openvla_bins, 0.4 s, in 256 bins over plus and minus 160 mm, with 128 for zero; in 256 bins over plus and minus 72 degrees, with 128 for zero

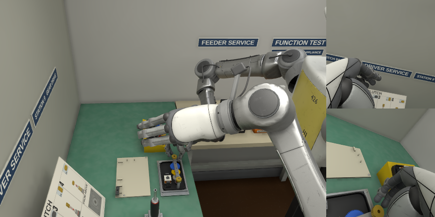R 53 222 1281, -7 81 58, -76 -42 49, 31, tips 15 26 134, 26 74 136, 7 74 135, -11 44 68. L 11 36 625, -35 17 92, 91 -18 38, 104, tips 9 10 133, 25 -112 135, 7 -113 135, -11 -113 131. Camera 1776, 4 -82 -56

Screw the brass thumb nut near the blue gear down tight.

129 120 122 130 76 93 77 128 128 128 128 128 128 128 128 128 128 128 128 128 128 128 128 128 128 255 128 128 128 128 128 128 128 128 128 128 128 128
